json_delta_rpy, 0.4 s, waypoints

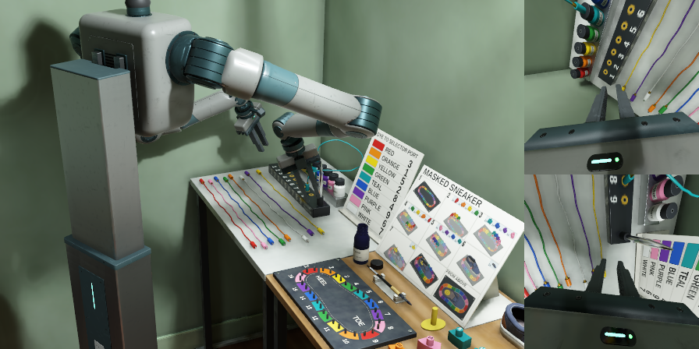R 523 -231 920, 24 -23 -94, 72 -61 33, 26. L 705 139 956, 48 -2 -87, -87 -10 -48, 21. Base. Camera -1036 -1378 1813, 69 61 -39, 66 -75 -1

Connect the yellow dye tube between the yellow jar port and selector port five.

{"right": {"position": {"x": -23.0, "y": -31.1, "z": -7.4}, "rotation": {"roll": -11.8, "pitch": 15.0, "yaw": 11.5}}, "left": {"position": {"x": 10.1, "y": 16.5, "z": -35.4}, "rotation": {"roll": 24.8, "pitch": 8.4, "yaw": -4.9}}, "base": {"forward": 0.1, "left": 0.0, "turn_left": 0.0}}
